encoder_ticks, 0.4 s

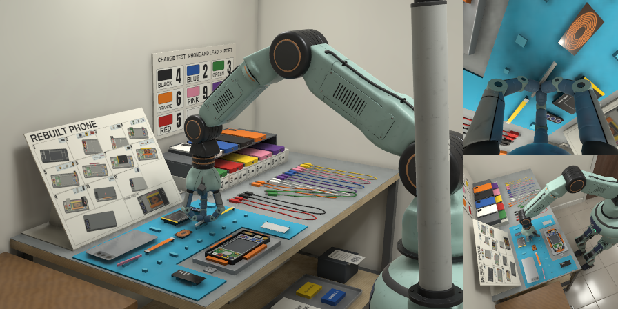R joints 6 47 78 1 47 -10, 583 -65 13, 0 0 -100, 100 6 0, 3, tips 0 -11 133, 7 5 133, -7 5 133. Torso joints 290. Base. Camera -320 1192 614, 53 -81 -26, -84 -55 1
2117,2588,2939,2056,2586,1934,3,0,-11,133,7,5,133,-7,5,133,290,0,0,2048

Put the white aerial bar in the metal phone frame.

2093,2498,3069,2017,2557,2002,0,0,-8,131,6,3,131,-5,2,131,290,0,0,2048
